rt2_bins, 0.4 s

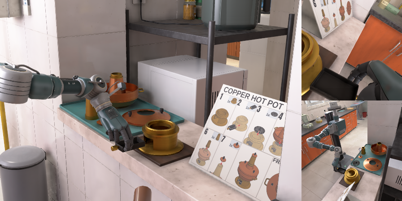R 461 -490 63, 17 2 -98, 11 -99 0, 46, tips 15 16 124, 24 77 125, 6 77 125, -10 43 56, -22 42 51. Base. Camera -86 -1619 629, 48 82 -31, 86 -50 0

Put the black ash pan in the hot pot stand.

0 128 128 122 127 127 128 171 128 128 128 128 128 128 128 128 128 128 128 128 128 128 128 128 128 128
